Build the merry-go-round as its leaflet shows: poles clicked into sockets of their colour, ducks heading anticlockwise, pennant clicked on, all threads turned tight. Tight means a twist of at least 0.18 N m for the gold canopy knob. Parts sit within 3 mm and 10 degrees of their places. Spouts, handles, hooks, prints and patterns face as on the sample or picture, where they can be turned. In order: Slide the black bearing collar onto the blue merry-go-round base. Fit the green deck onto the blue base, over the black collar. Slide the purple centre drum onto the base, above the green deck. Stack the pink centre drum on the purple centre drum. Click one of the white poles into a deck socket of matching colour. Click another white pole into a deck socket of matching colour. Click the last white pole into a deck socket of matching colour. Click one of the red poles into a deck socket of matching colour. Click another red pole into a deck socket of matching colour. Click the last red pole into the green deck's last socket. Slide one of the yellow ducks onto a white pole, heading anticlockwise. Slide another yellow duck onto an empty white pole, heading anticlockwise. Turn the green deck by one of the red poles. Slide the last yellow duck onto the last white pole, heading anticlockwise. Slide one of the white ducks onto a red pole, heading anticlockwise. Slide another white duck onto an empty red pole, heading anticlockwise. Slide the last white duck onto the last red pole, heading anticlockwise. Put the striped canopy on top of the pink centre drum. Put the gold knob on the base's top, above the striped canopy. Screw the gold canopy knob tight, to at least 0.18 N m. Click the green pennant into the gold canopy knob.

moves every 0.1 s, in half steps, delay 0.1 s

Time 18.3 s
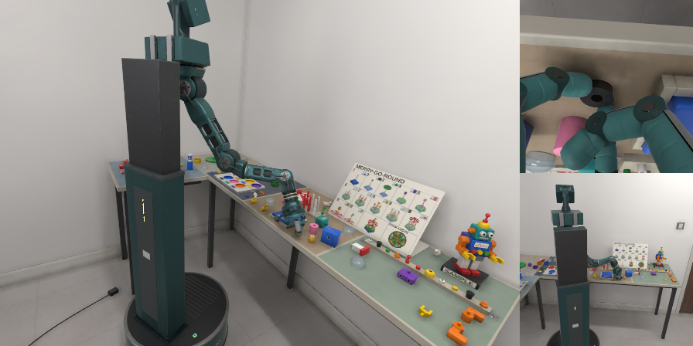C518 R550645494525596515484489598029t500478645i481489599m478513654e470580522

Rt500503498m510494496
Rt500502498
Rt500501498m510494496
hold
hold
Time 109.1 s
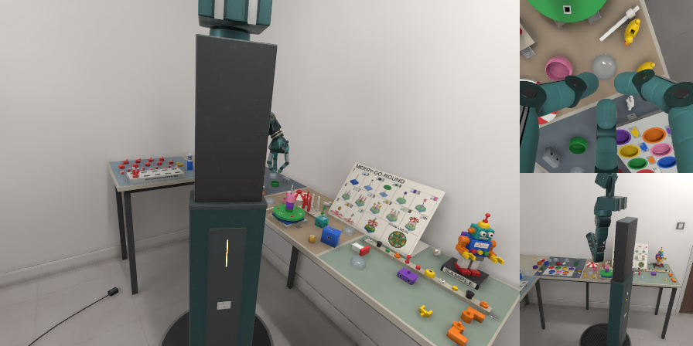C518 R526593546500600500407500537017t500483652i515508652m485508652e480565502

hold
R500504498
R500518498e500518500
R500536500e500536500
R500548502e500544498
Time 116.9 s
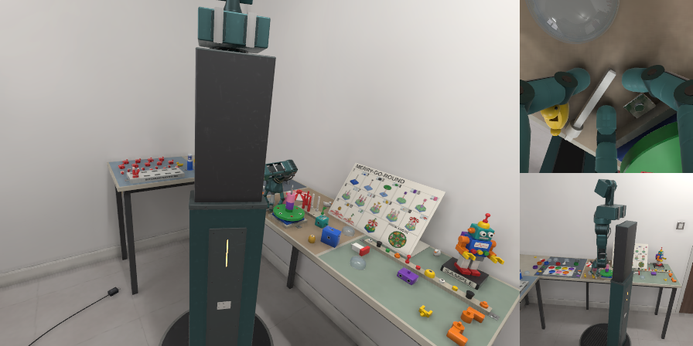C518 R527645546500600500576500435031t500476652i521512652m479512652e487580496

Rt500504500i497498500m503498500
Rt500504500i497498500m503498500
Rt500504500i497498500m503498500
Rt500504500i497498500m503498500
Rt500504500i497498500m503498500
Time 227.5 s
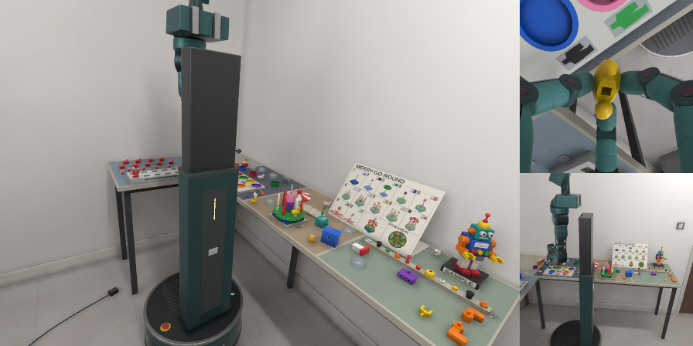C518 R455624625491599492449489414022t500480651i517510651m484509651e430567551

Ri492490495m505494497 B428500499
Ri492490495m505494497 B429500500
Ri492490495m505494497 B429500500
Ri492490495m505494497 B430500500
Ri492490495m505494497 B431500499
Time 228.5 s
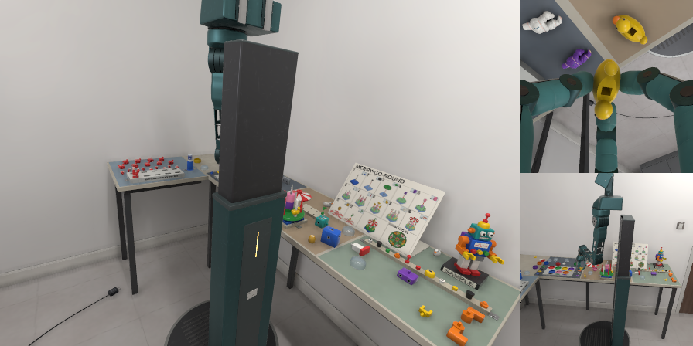C518 R500624567491599493449489415022t500480651i517510651m484509651e475567494

Ri493489495m505494497 B456500500
Ri493489495m505494497 B462500500
Ri493489495m504494497 B469500499
Ri493489495m504494497 B476500500
Ri493489495m504494497 B483500500
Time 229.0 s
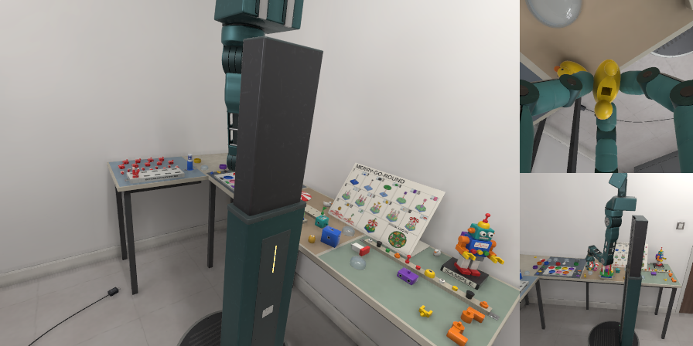C518 R511624552491599493449489415022t500480651i517510651m484509651e485567480

Ri493489495m504494497 B490500500
Ri493489495m504494498
Ri493489495m504494498
Ri493489495m504494498
Rt500511495i493489495m504494497
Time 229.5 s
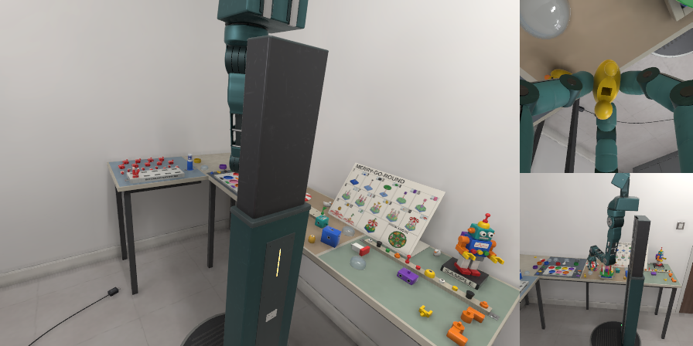C518 R513624550491599493449489415022t500480651i517510651m484509651e488567476

Ri493489495m504494497
Ri493489495m504494497
Rt500510496i493489495m504494498
Ri493489495m504494498
Ri493489495m504494498
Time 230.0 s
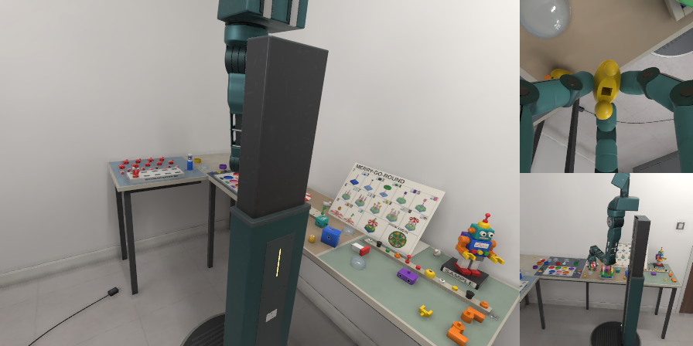C518 R513624550491599493449489415022t500480651i517510651m484509651e488567476

Ri493489495m504494497
R505496499500502500500i493489495m504494497
R523482493500506500500i493489495m504494497
R544466489500512500500i493489495m504494497
R568452485500520500500i493489495m504494497
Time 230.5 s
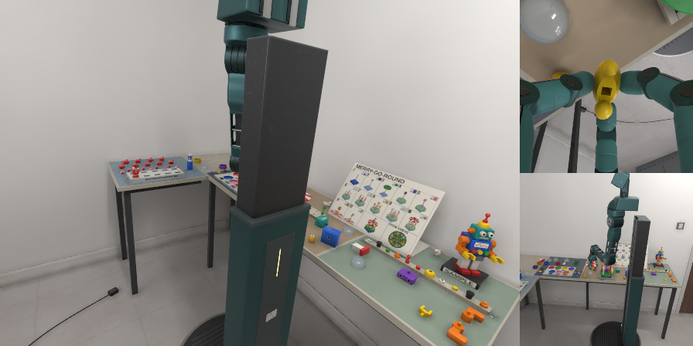C518 R517621549491599493446489416022t500480651i517510651m484509651e489567477

R587442480500526500500i493489495m504494498
R595440476498530499500i493489495m503494498
R598446473498532499500i493489495m503494498
R597458468498530499500t501510495i493489495m504494497
R586470463498526499500i493489495m504494497
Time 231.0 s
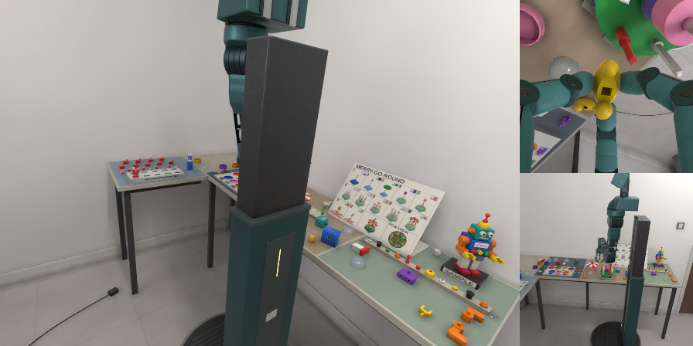C518 R541607543489599496426489433022t500480651i517510651m484509651e496565481

R556484462498520499500i493489495m504494497
R528494466498512499500i493489495m503494498
R508500479i493489495m503494498
R501500494501502498500i493489495m503494498
Ri493489495m503494498
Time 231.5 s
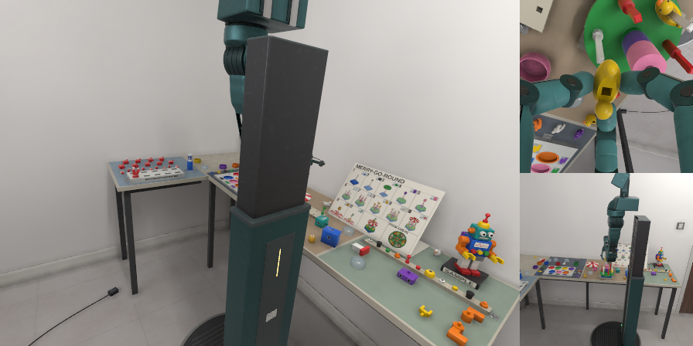C518 R552604535489599496418489443022t500480651i517510651m484509651e500565482

Rt501510496i493489495m503494498
Rt501510496i493489495m503494498
Rt501510496i493489495m503494498
R497510501501500498500t501510495i493489495m503494498
R496524502502498497500t501510495i493489495m503494498
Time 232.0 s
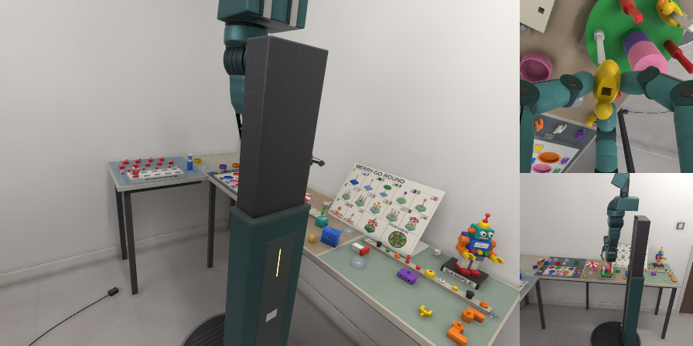C518 R552604535489599497418490444022t500480651i517510651m484509651e500565481

R496534502503498495500t501510495i493489495m503494498
R496536502504500498500t501510496i493489495m503494498
R499530502t501510496i493489495m503494498
R500522500501500498500t501510496i493489495m503494498
R500516500t501510495i493489495m503494497
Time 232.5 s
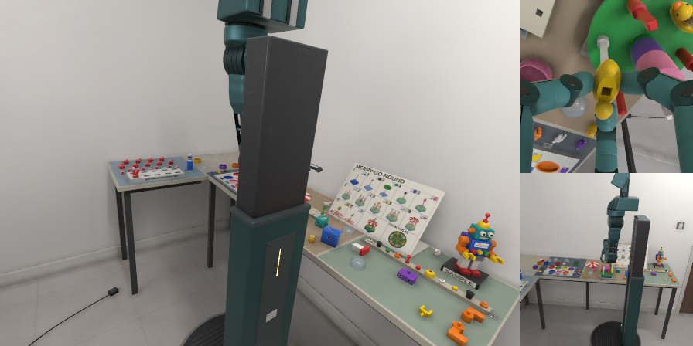C518 R551612536492600499418493443022t500480651i517510651m484509651e498566479

R498512499t501510495i493489495m503494498
R500506500t501510495i493489495m503494498
Rt501510496i493489495m503494498
Rt501510496i493489495m503494498
Rt501510496i493489495m503494498
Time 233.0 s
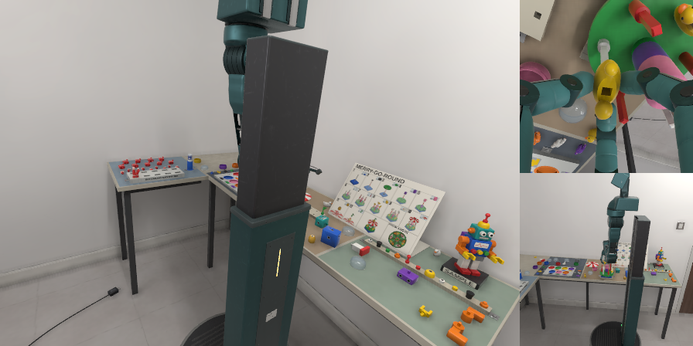C518 R551614536492600499418493443022t500480651i517510651m484509651e497566478

R500500500t501510495i493489495m503494498
R500514500t501510495i493489495m503494498
R498534499t501510495i493489495m503494498
R498550499t501510496i493489495m503494498
R500558500t501510496i493489495m503493498
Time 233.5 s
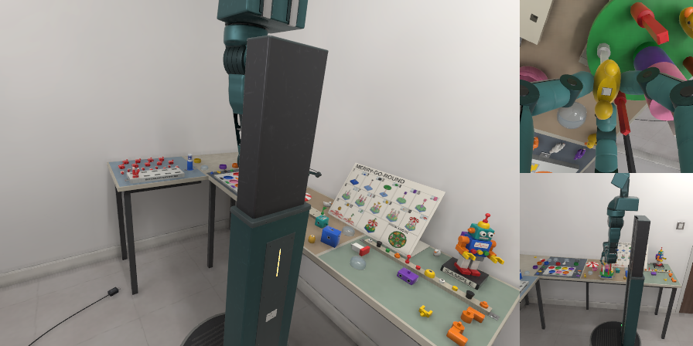C518 R551621536492600499418493443022t500480651i517510651m484509651e496566478

R500552500t501510496i493490495m503493498
R500538500t501510495i493490495m503493498
R500520500t501511495i493490495m503493498
Rt501511495i493489495m503493498
Rt501510495i492489495m503493497
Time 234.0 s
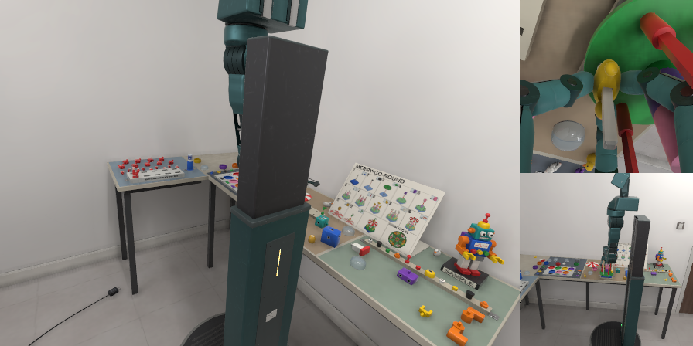C518 R551629536492600499418493443022t500480651i517510651m484509651e496566478

R500500500t501510495i492489495m503493497
Rt501509496i492492496m503495498
R500502500t500504498i497496498m501497499
Rt500499500i501500500m500500501
R500502500m499501500
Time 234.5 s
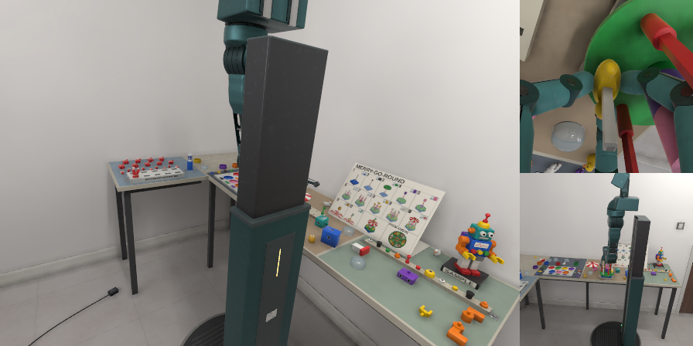C518 R551630536492600499418493443024t500479651i518510651m484509651e496566478

Rt500499500i501501500m498501500
Rt500498500i502501500m498501500
Rt500496500i503502500m496502500
Rt500490501i508505501m491505501
Rt500492501
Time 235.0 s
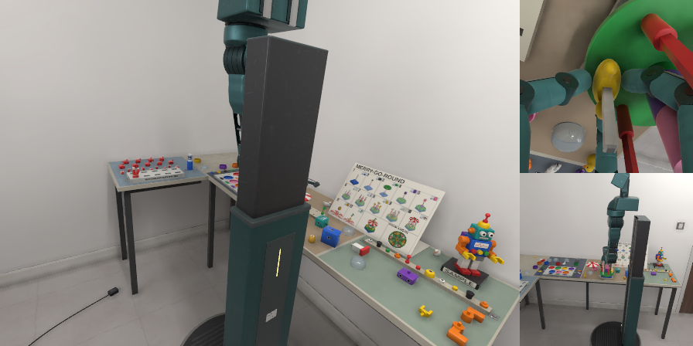C518 R551630536492600499418493443034t500474652i522513651m479512651e496566478

Rt500494501m493504501
hold
R500498500t500501500i500500501m500500501
R500480500t500507500i494497500m506496500
R500454500t500512500i490494500m510494500
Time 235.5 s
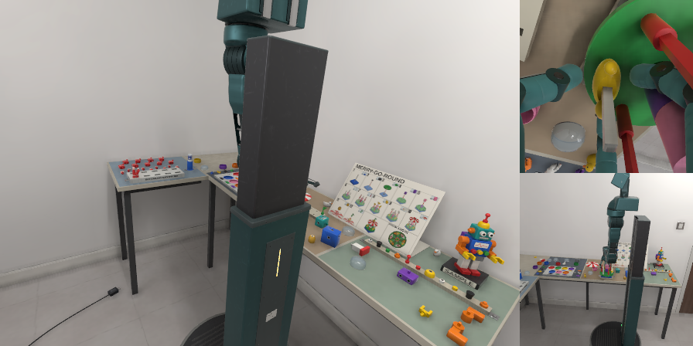C518 R551628536492600499418493443043t500470652i526515653m474515653e496566478

R501428498t500512500i489494500m510494500
R500410500t500503499i495497499m505497499
R505416515500508500500t500501500i499499500m501499500
R511438532500520500500t500501500i498499499m502499499
R499462539499538497500t500506498i493496497m507496497
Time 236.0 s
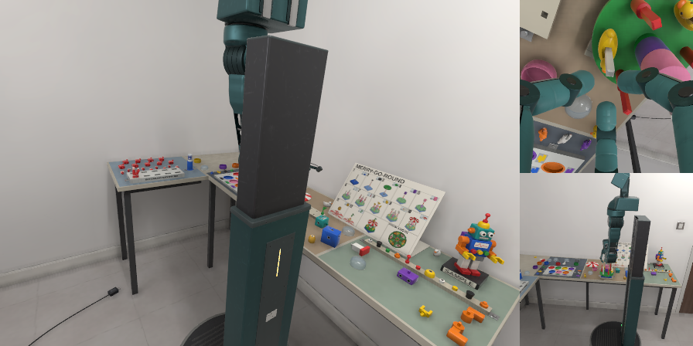C518 R552609538493600500416494446024t500479652i517510652m483510652e498566479

R478482536498556496500t500501500i500500501m500500501
R462496517497568493500t500501500i499500500m501500500
R454506491497572493500t500504499i496498498m504497498
R456512473497570493500t500499500i501500500m499500500
R461514467498566496500t500499501
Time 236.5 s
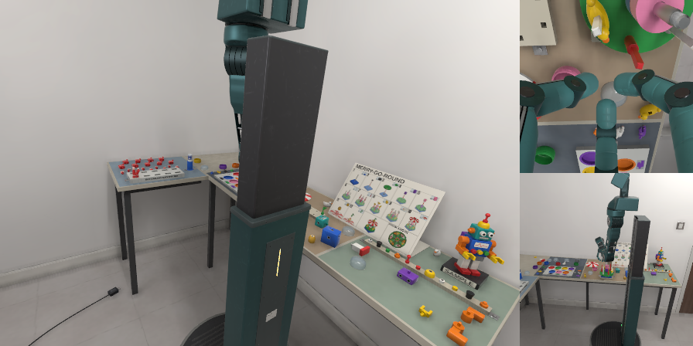C518 R544607542498600501400498500014t500484651i513507651m487507651e497564485

R474514473498554499500m497502502
R487516483498538499500i501501501
R495512490497520501500
R498506496499508502500
hold
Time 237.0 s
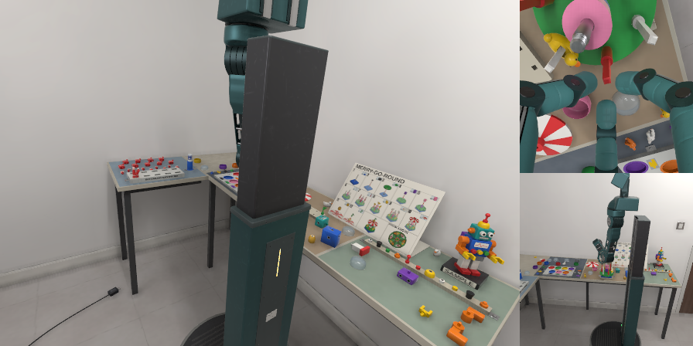C518 R539610536500600500407500537019t500482653i516509652m484509652e494565484

hold
R500516500
R500530500
R500532500
R500524500
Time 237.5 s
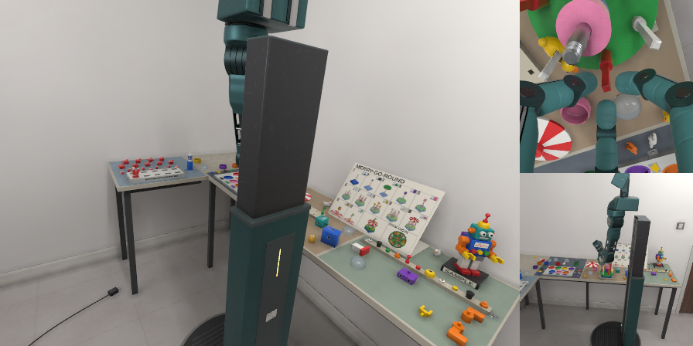C518 R539614536500600500407500537019t500482653i515509652m484509652e494565484

R498514499
hold
R500500500
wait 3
R500500500t500505500i496498500m504497500
R500502500
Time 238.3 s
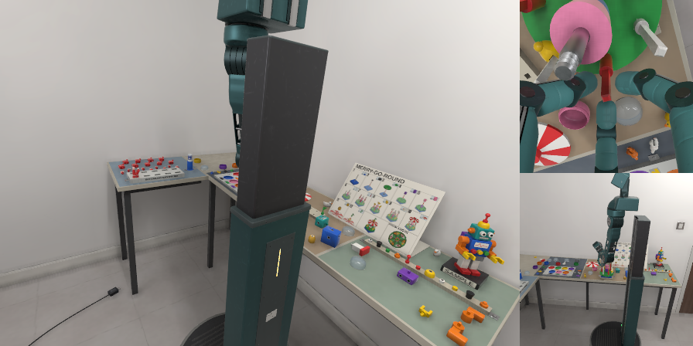C518 R539617536500600500407500537019t500482653i515509652m484509652e494565484

Rt500505500i496498500m505497500
Rt500505500i496498500m505497500
Rt500505500i496498500m505497500
Rt500503500i496498500m505497500
Ri499500500m502499499
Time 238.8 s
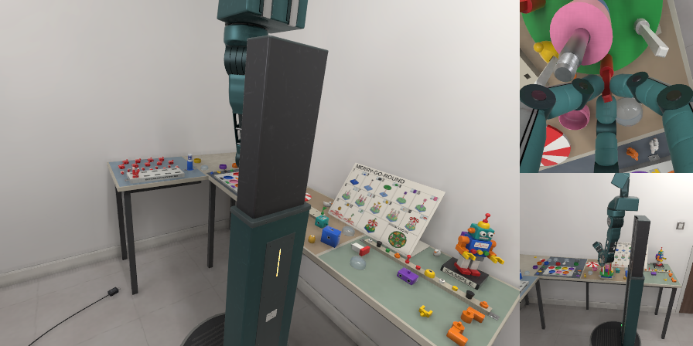C518 R539617536500600500407500537007t500489653i510506653m490506653e494565484

Rt500506497i494497497m507496496
R498500499500498500500t500510495i489494493m512493492
R495500497500488500500t500513493i486492491m515491490
R490500494500474500500
R485500491500462500500t500510495i490494494m512493493
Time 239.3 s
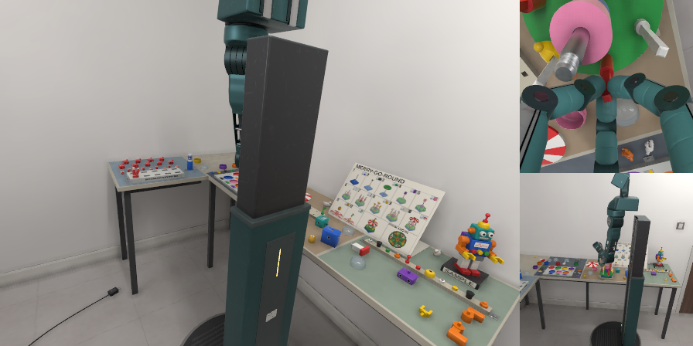C518 R538617535500600500404500528003t500490653i509505652m492505652e492566481

R481500486500454500500t500508495i492495495m509494494
R480500483500450500500
R481500481500450500500
R486500480500450500500t500510495i491494494m511493493
R487500478500450500500t500511495i489493494m512493493
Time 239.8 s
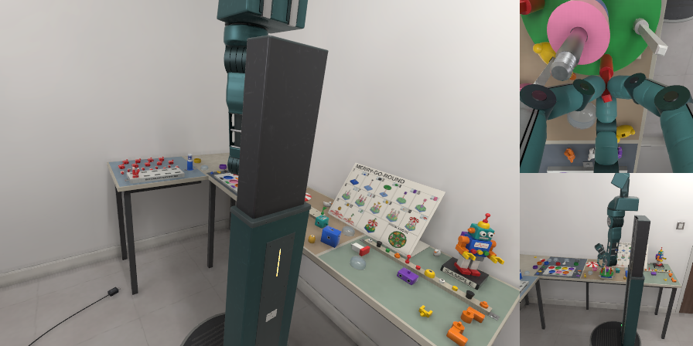C518 R533617531500600499402500482004t500490652i509505652m491505652e487568470

R487500478500450500500t500512494i488493493m513492492
R490500478500454500500m513492492
R494500482502462501500m513492492
R497498486502472501500m513492492
R498498492500486500500
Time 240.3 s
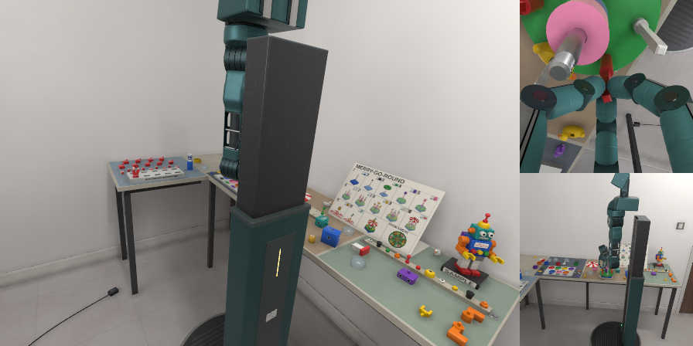C518 R531617526500600500416500446003t500490652i509505652m491505652e482568461

Rt500510495i490494494m511493493
R500500500t500508496i492495495m509494495
R500500500500500500500t500509496m509494495
Ri492495495m509494495
R500500500m509493495
R499500502500504500500i492494495m509493494
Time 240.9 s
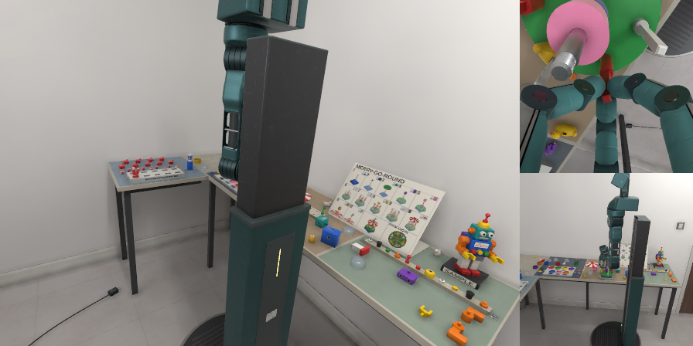C518 R531617526500600500417500445004t500490653i509505652m491505653e482568460

R501500503500506500500i492494495m509493494
Ri492494495m509493494
Ri492494495m509493494
Ri492494495m509493494
Ri492494495m509493494
Rt500507497i494496497m507495496
R500498500t500502499i498499499m502498499
Rt500499500i501500500m499500500
R500498500t500499500i501501500m499501500
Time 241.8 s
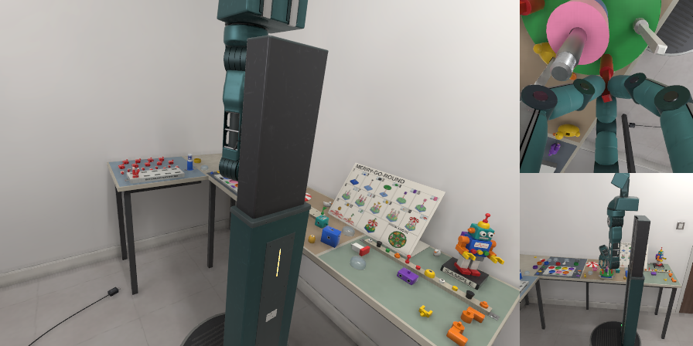C518 R531617526500600500415500447007t500488653i510506652m490506653e482568461

Rt500498500i502501500m499501500
Rt500498499m498501499
Rt500494499i505503499m495503499
Ri504502500
hold
R500496500t500498500i503502500m497502500
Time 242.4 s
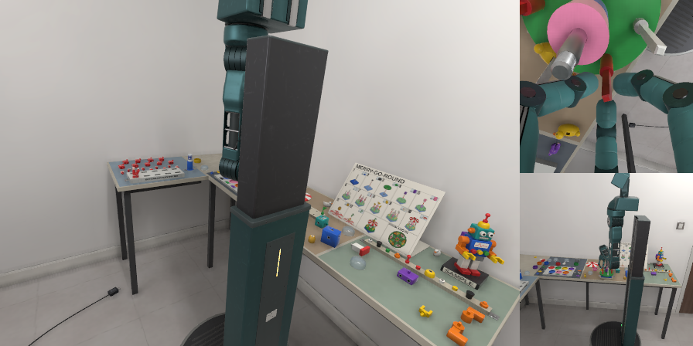C518 R531617526500600500415500447018t500482652i514508652m485509652e482568461

R500476500t500493500i507504500m493504500
R498454503t500488500i511507500m489506500
R489452514500494500500t500488500i512507500m489506500
R478466529500488500500t500492500
R464492548503478499500
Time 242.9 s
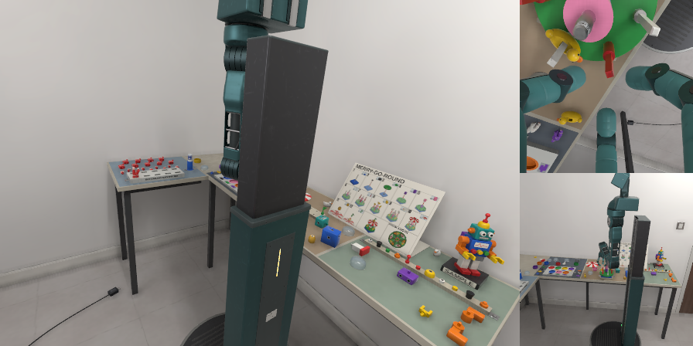C518 R530608528500600500417500444042t500470652i525515652m475515652e483568462

R452518567507470500500
R446536577509468501500
R442546579509466501500
R442554579509464501500
R444558576509466501500
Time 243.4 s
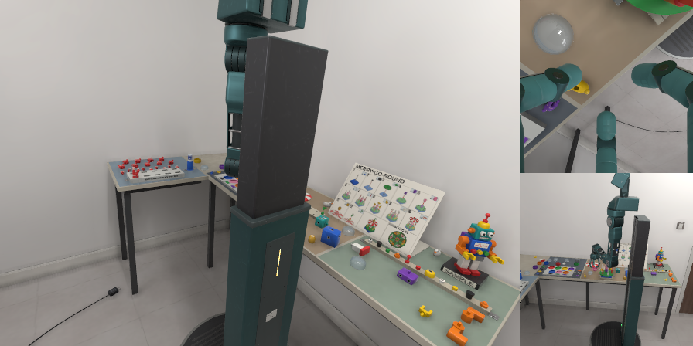C518 R516616547500600506436504423048t500468652i528516652m472516652e485568467

R448562569509470501500
R454564561508474502500
R466554545505480503500
R479542527502488501500
R490524513503494499500
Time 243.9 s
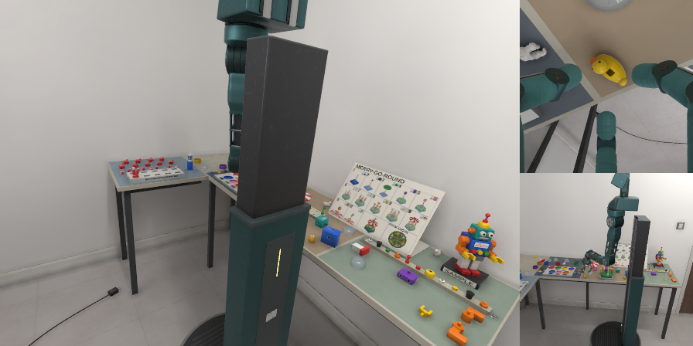C518 R504631563497599510456508410048t500468652i528516652m472516652e487567476

hold
hold
hold
R501514498500504500500
R503530499499508502500
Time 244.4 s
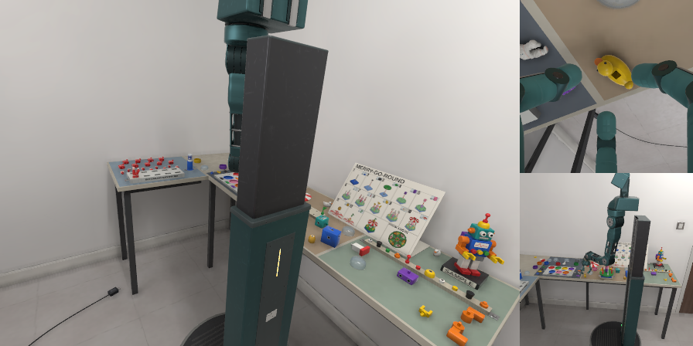C518 R503633564497599511457509410048t500468652i528516652m472516652e487567478

R502538501
R500540500500504500500
R498532499
R500522500
R500512500
